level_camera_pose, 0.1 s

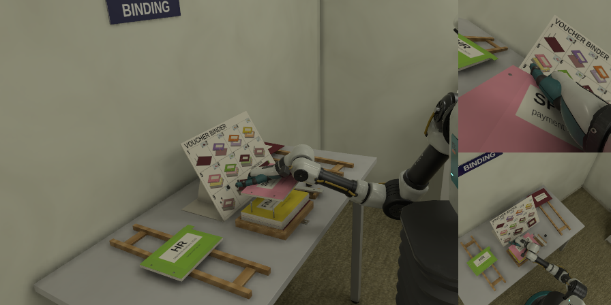R 23 627 1193, -38 93 2, -83 -35 43, 0, tips 63 97 79, 22 47 65, 5 48 62, -13 46 57, -29 45 53. Base. Camera 696, -3 36 93, 100 9 0
R506657548462593502417465543000t500500500i500500500m500500500r500500500l500500500 B500500500

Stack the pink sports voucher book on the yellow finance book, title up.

R506657549462593502416465543000t501499501i500501497m500502498r500502498l500500499 B500499500
